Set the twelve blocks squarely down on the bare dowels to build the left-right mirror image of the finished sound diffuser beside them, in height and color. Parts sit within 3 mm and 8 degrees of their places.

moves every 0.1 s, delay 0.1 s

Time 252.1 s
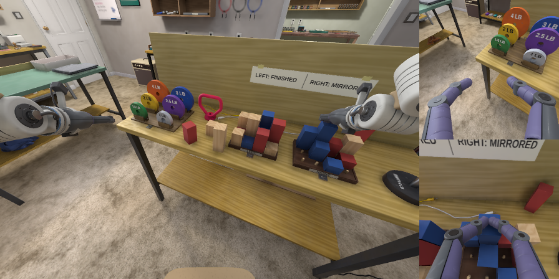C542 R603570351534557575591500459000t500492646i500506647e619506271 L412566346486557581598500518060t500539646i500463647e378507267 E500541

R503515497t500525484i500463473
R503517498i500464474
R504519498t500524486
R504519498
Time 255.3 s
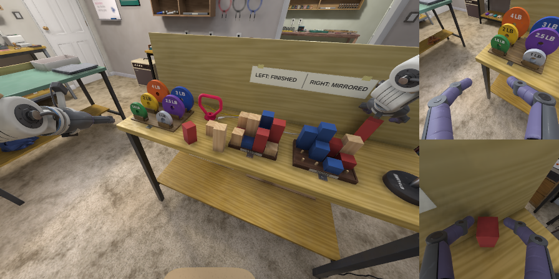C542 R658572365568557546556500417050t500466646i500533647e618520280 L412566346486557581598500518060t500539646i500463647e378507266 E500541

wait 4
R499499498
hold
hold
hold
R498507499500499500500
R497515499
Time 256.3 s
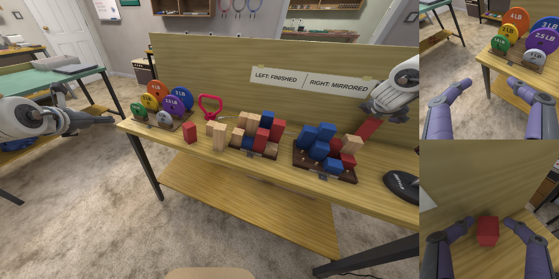C542 R657572365568557546556500417050t500466646i500533647e618520280 L412566346486557581598500518060t500539646i500463647e378507266 E500541

R498519499500499500500
R499517499
R499509499
R499502498
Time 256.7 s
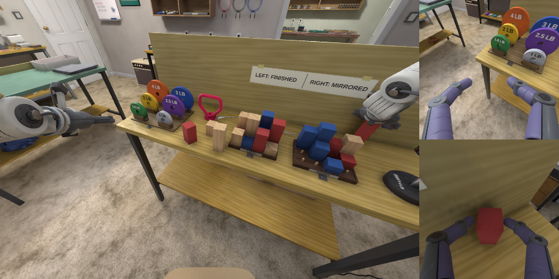C542 R657580365567557547557500418050t500466646i500533647e619524280 L412566346486557581598500518060t500539646i500463647e378507266 E500541

hold
hold
Rt500505500i500495500
hold
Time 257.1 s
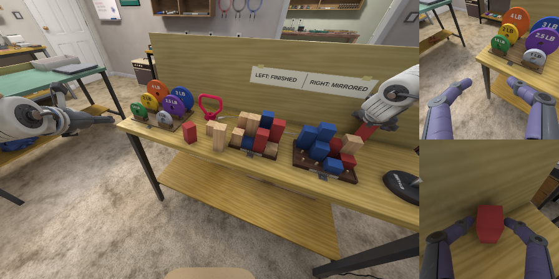C542 R656581365567557547557500418050t500466646i500533647e619524281 L412566346486557581598500518060t500539646i500463647e378507266 E500541

Rt500506500i500495500
Rt500506500i500494500
Rt500502499i500498499
Rt500504499i500492498
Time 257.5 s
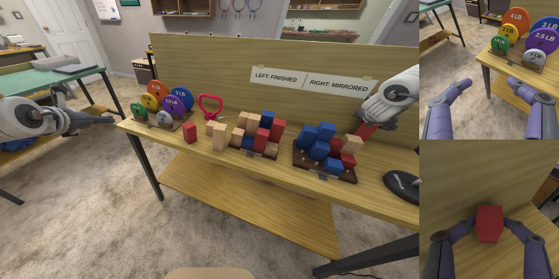C542 R656581365567557547557500418039t500473647i500529647e619524281 L412566346486557581598500518060t500539646i500463647e378507266 E500541

Rt500507497i500487496
Rt500509497i500486496
Rt500510498
Rt500509498
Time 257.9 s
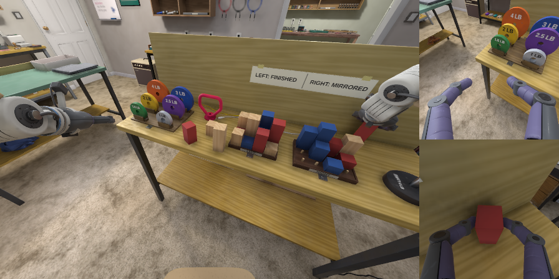C542 R656581365567557547557500418038t500473646i500527646e619524280 L412566346486557581598500518060t500539646i500463647e378507266 E500541

hold
hold
R500489499
R499478499
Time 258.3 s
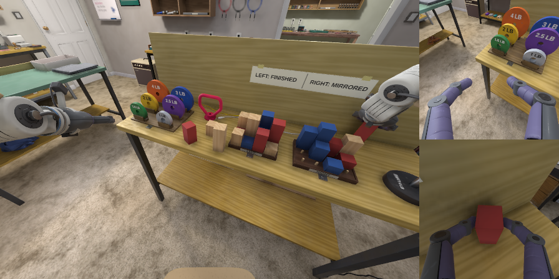C542 R656581365567557547557500418037t500473646i500527646e619524280 L412566346486557581598500518060t500539646i500463647e378507266 E500541

R498466498
R497456497
R490452495500498500500
R481451493500496500500
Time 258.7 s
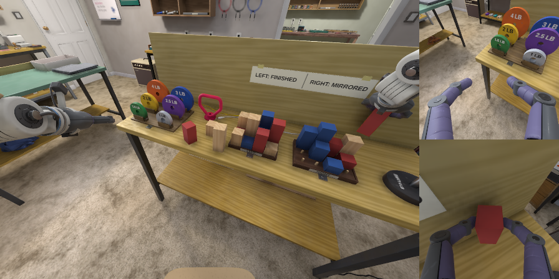C542 R656565364567557548558500418037t500473646i500527646e618518279 L412566346486557581598500518060t500539646i500463647e378507266 E500541

R470459490500493500500
R461469487500491500500e497479489
R455479485500490500500e495476488
R451486483499490500500e492474487
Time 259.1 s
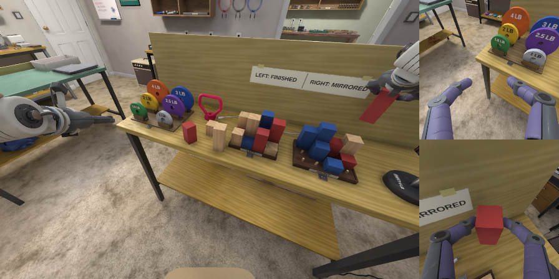C542 R642550360561557555567500426037t500473646i500527646e618509274 L412566346486557581598500518060t500539646i500463647e378507266 E500541

R450490482499489500500e490475488
R452492483499489500500e488477489
R452492483499489501500e488480491
R451491483499489501500e486481492
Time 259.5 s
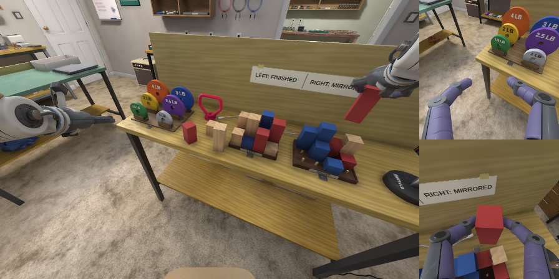C542 R623546355552557564577500436037t500473646i500527646e615498267 L412566346486557581598500518060t500539646i500463647e378507266 E500541

R450491483500489501500e484480492
R451493484500489500500e484484495
R454499485499489500500e486489499
R460506486499491501500e488493502
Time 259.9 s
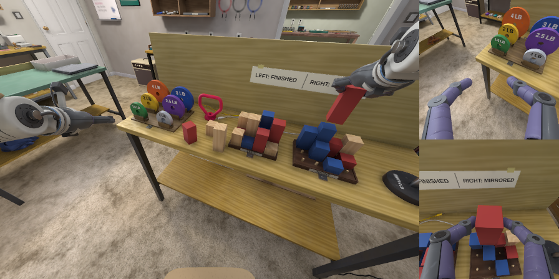C542 R599542347540556572588500452037t500473646i500527646e609490263 L412567346486557581598500518060t500539646i500463647e378507267 E500541

R473511490499494501500
R486513495499496501500
R496509498
hold
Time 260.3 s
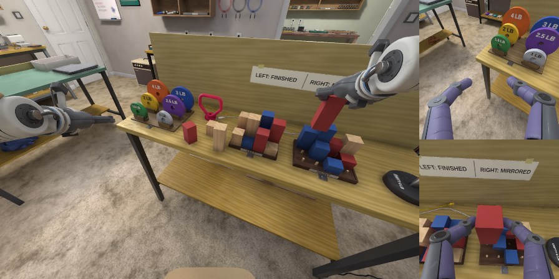C542 R588547344533558575591500459037t500473646i500527646e605488265 L412567346486557581598500518060t500539646i500463647e378507267 E500541

hold
hold
hold
hold
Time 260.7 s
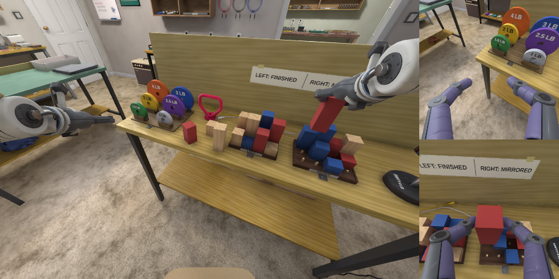C542 R588548344533558575591500459037t500473646i500527646e606488265 L412566346486557581598500518060t500539646i500463647e378507267 E500541

hold
R501499499
hold
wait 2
R501503498502500499500t500516495i500477493
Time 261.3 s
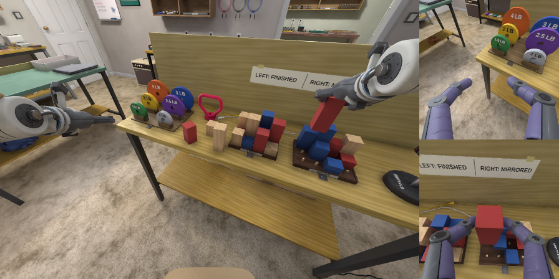C542 R589548344533558575591500459037t500473646i500527646e606488265 L412567346486557581598500518060t500539646i500463647e378507267 E500541

R501508497503500499500t500524490i500465485
R501512498t500526489i500462483
R500515498t500526490
R500518498t500525491i500463484
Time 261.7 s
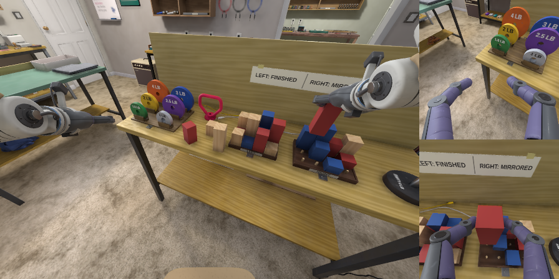C542 R589551344534556576591500459036t500474645i500527646e606490267 L412567346486557581598500518060t500539646i500463647e378507267 E500541

R500519499
R500521499t500524491
R500522499i500464485
R500523499
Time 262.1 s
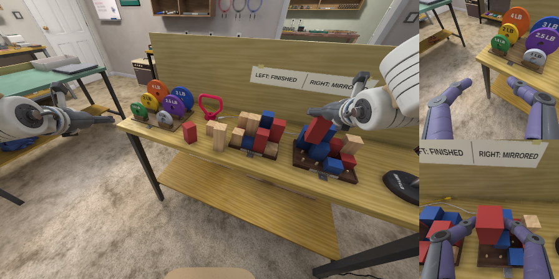C542 R589562344534556576591500459036t500474645i500527646e604493272 L412567346486557581598500518060t500539646i500463647e378507267 E500541

R500523499e494510514
R500522499e494510514
R501520499e495511513
R501515499t500523491i500465485e497509510
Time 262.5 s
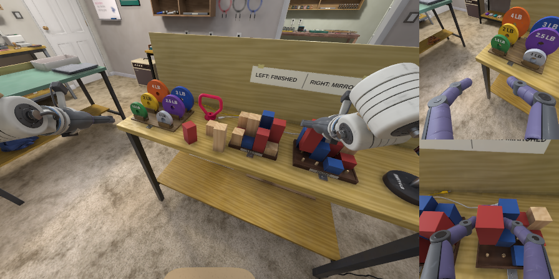C542 R589572344534556576591500459036t500474645i500527646e602497278 L412566346486557581598500518060t500539646i500463647e378507266 E500541

R501510499
R501507499
R502507498
R502507498
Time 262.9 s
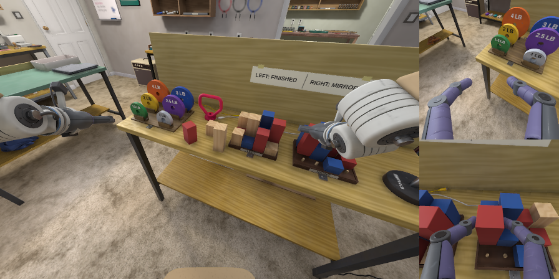C542 R589576345534555577591501459036t500475645i500527646e601500281 L412566346486557581598499518060t500539646i500463647e379507267 E500541

hold
Rt500524491i500464484
hold
Rt500519494i500471490
R502504499t500506498i500490498
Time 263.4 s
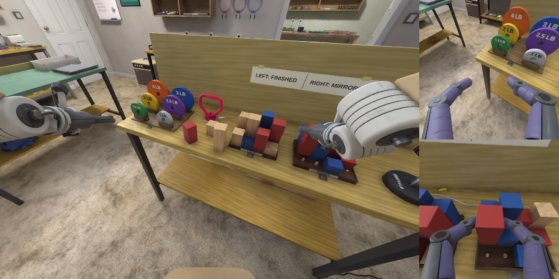C541 R589576345534555577591501460035t500475645i500527646e601500282 L412567347486557581598499518060t500539646i500463647e379507267 E500541

R501501499t500499500i500501500
R501499499t500497500i500503500
R500497499t500497500i500503500
R500491499
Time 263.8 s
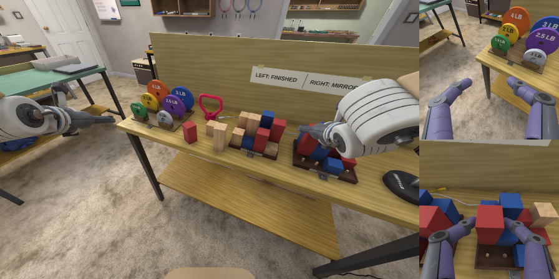C542 R589576345534555576591500459040t500472645i500529646e601500281 L412567347486557581598500518060t500539646i500463647e379507267 E500541

R500485500499500500500
R500483501t500499500
R500485501499500500500t500499500
R500490500
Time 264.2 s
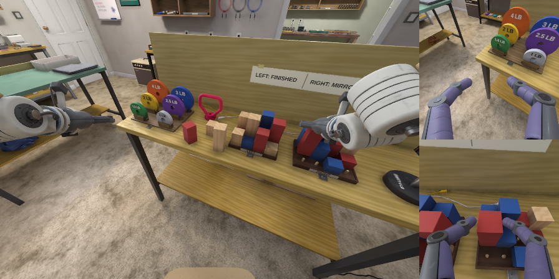C542 R589572345534556575591500459044t500470645i500531646e602498278 L412566346486557581598500518060t500539646i500463647e378507266 E500541

Rt500499500i500501500
hold
Rt500499501
Rt500504501i500496501
Ri500496500
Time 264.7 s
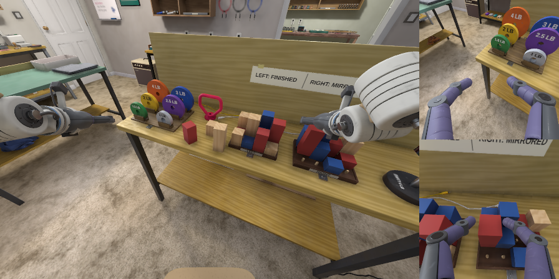C542 R589569345534557575591500459046t500469646i500531646e603497277 L412566346486557581598500518060t500539646i500463647e378507266 E500541

Rt500505500i500495500
Rt500505500i500495500
Rt500505500i500495500
Rt500505500i500495500
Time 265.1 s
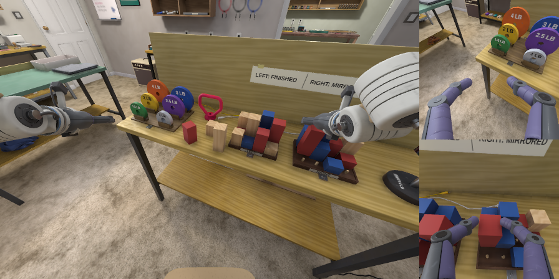C542 R589569345534557575591500459034t500475646i500526647e603497277 L412566346486557581598500518060t500539646i500463647e378507266 E500541

Rt500505500i500495500
Rt500505500i500495500
Rt500505500i500495500
Rt500505500i500495500
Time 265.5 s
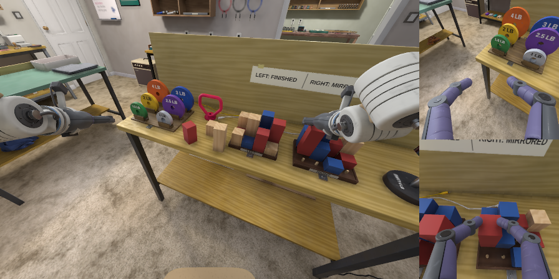C542 R589569345534557575591500459022t500482646i500520647e603497277 L412566346486557581598500518060t500539646i500463647e378507266 E500541

Rt500505500i500495500
Rt500505500i500495500
Rt500505500i500495500
Rt500505500i500495500
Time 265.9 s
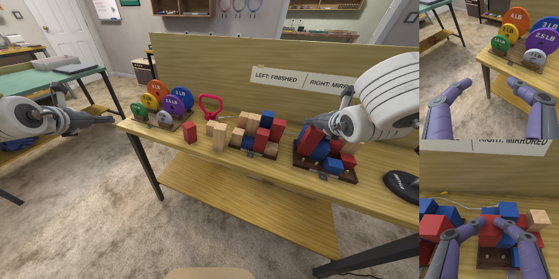C542 R589569345534557575591500459010t500488646i500514647e603497277 L412566346486557581598500518060t500539646i500463647e378507266 E500541

Rt500505500i500495500
Rt500505500i500495500
Rt500504500i500495500
R501503499500500501500i500495500
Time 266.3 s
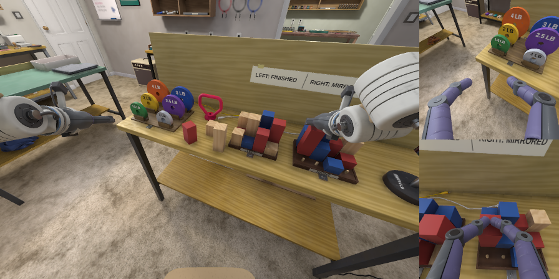C542 R589569345534557575591500459000t500494646i500509647e603497277 L412566346486557581598500518060t500539646i500463647e378507266 E500541

R501507499t500507497i500490496
R502511498t500516492i500477488
R502515497t500524485i500465477
R503518498t500525484i500463474
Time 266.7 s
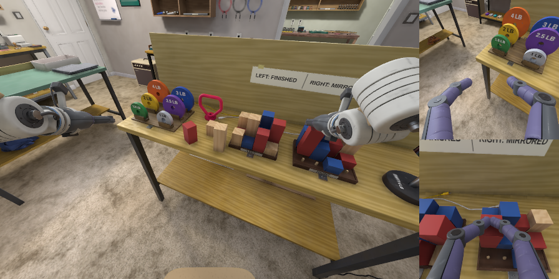C541 R589570346533555576591501459000t500496645i500507647e604498278 L412567347486557581598499518060t500539646i500463647e379507267 E500541

R504520498
R503517498
hold
R503514497496501501500
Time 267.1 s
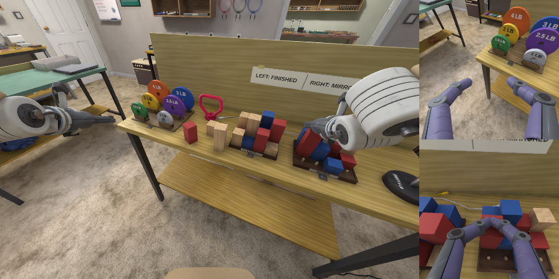C541 R589572347533555577591501460000t500497645i500507646e604499280 L413567347486557581598499518060t500539646i500463647e379507268 E500541

hold
hold
R502513497
R501512498
R501512498
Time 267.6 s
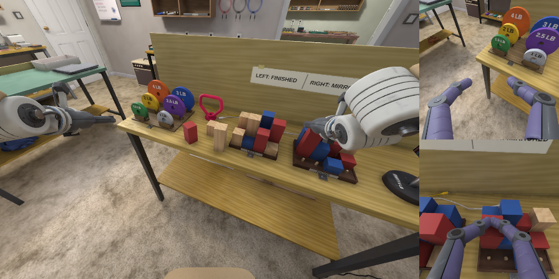C541 R589572347534555577591501459000t500497645i500507646e603499280 L413567347486557581598499518060t500539646i500463647e380507268 E500541

Ri500464475
hold
hold
R502506498t500519488i500469480 L502490499
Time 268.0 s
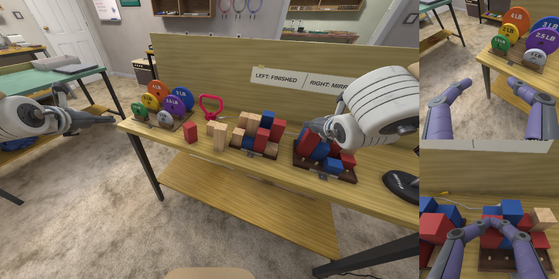C541 R589572347534555576591501459000t500497645i500507646e603499280 L413567347486557581598499518060t500539646i500463647e379507268 E500541

R501502498t500498497i500492493 L502481498499500500500
R501499498t500476501i500521500e498496498 L502472498
R500497499t500470502i500532501 L501468497499500500500
R499495499t500472503 L501472497498500500500
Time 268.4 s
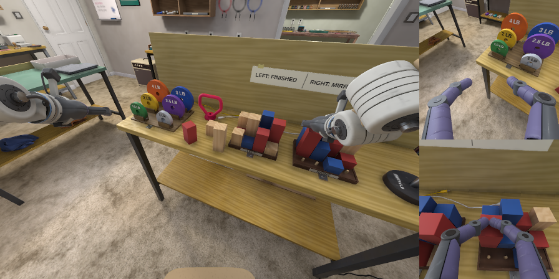C542 R588572346534557575591500459011t500485644i500513645e602498279 L413558346486558580598500517060t500539646i500463647e379504264 E500541

R500494499t500480500 L501480498
R501490499500498500500t500491500 L501488498
R501485498500495500500t500497500
R501477497500491500500 L501498499
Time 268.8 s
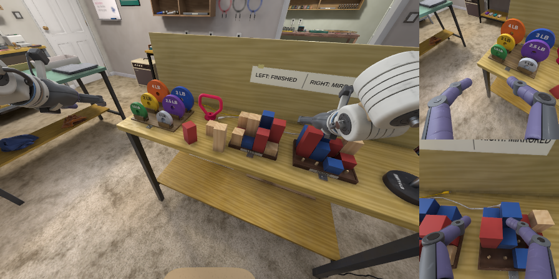C542 R588569346532558575592500461061t500460646i500537647e603497277 L413551346486559579598500517060t500539646i500463647e380500261 E500541

R502471498500489500500
R502469498499489500500
R502470498499489501500
R501476498500491501500
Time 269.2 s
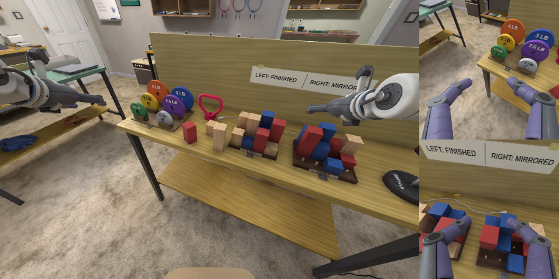C542 R588557346520558579597500476060t500461646i500538647e615497266 L413551346486559579598500517060t500539646i500463647e379500261 E500541

R501483499500494500500
hold
R500497499
hold
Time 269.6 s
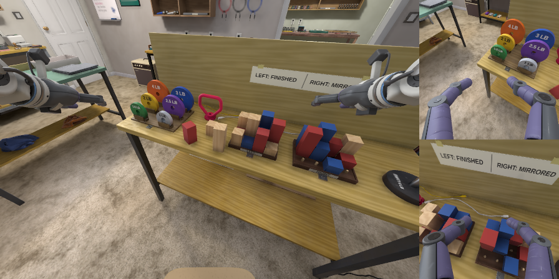C542 R589551346513559580599500483060t500461646i500538647e621498260 L413551346486559579598500517060t500539646i500463647e379500262 E500541

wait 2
B500502499
B500505497
B501509495
B501513493
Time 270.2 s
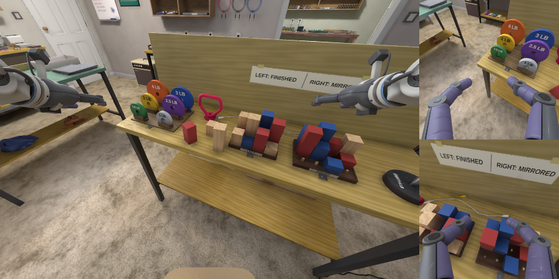C542 R589551346513559580599500483060t500461646i500538647e621498260 L413551346486559579598500517060t500539646i500463647e379500262 E500541

B501517490
B501520488
B502524485
B502527483
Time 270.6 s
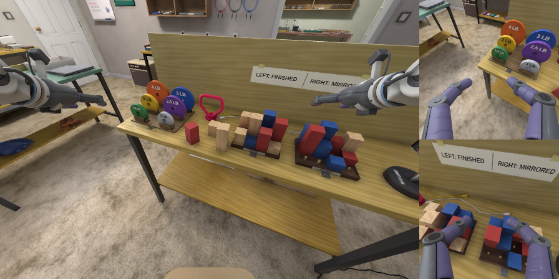C542 R589551346513559580599500483060t500461646i500538647e621498260 L413551346486559579598500518060t500539646i500463647e379500262 E500541

B502531482
B503534480
B503538478
B503541475
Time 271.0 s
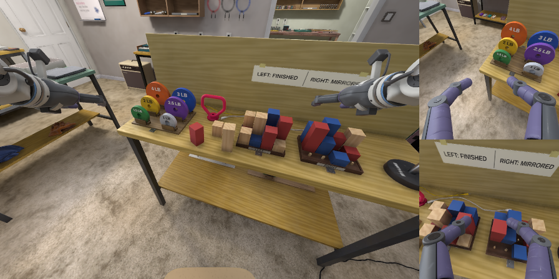C542 R589551346513559580599500483060t500461646i500538647e621499260 L413551346486559579598500518060t500539646i500463647e379500262 E500541

B503543474
B504547472
B505551470
B505553468
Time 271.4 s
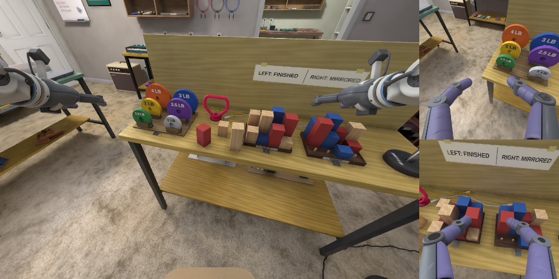C542 R588551346513559580599500483060t500461646i500538647e618498259 L413551346486559579598500518060t500539646i500463647e377500263 E500541

B505555467
B505558465
B505560464
B505562463
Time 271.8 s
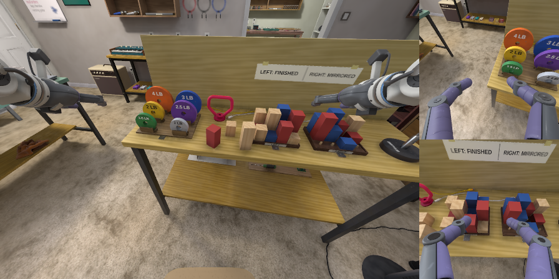C542 R589551346513559580599500483060t500461646i500538647e621498260 L413551346486559579598500518060t500539646i500463647e379500262 E500541

B506564462
B507567459
B507568459
B506569459
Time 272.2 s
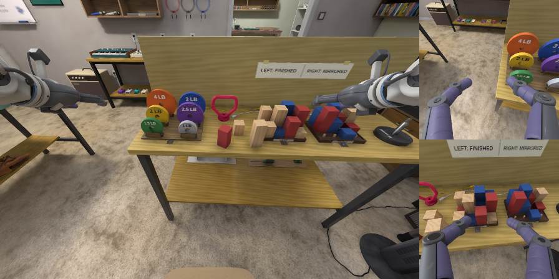C541 R589551346513559580599500483060t500461646i500538647e621499260 L413551346486559579598500518060t500539646i500463647e379500262 E500541

B507571458
B507570457
B507572456
B507573456
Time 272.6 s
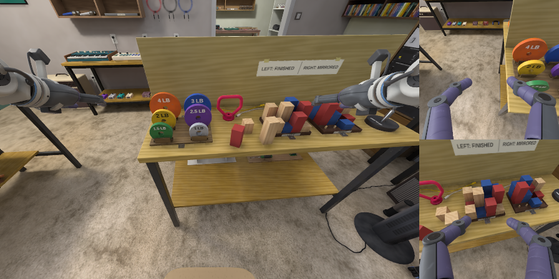C542 R589551346513559580599500483060t500461646i500538647e621499260 L413551346486559579598500517060t500539646i500463647e380500262 E500541

B507575455
B507575455
B508576455
B508576455
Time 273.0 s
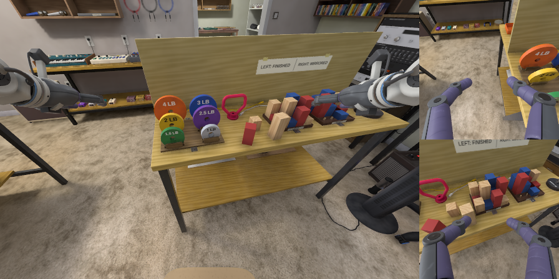C542 R589551346513559580599500483060t500461646i500538647e621499260 L413551346486559579598500518060t500539646i500463647e380500262 E500541

B507575455
B507576454
B507574455
B507572457
